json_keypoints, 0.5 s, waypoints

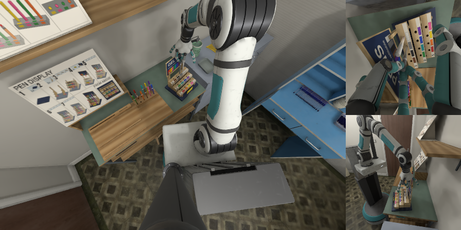R 631 54 1105, 6 10 -99, -86 51 0, 6, tips 0 -11 146, 89 -29 145, 7 9 147, -6 9 146, -90 -29 145. Base. Camera -1 181 1706, 36 -4 -93, -11 -99 0
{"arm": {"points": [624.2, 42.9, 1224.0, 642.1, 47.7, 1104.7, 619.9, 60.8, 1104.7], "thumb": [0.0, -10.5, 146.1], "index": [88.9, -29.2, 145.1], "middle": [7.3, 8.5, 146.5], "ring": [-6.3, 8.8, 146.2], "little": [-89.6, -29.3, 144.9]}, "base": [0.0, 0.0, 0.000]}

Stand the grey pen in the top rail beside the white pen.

{"arm": {"points": [623.8, 39.9, 1218.4, 639.4, 48.9, 1099.3, 622.2, 59.1, 1099.5], "thumb": [0.0, -3.9, 143.0], "index": [88.8, -29.3, 145.2], "middle": [4.4, 4.5, 144.5], "ring": [-1.3, 3.8, 142.2], "little": [-90.1, -29.6, 144.5]}, "base": [0.0, 0.1, 0.000]}
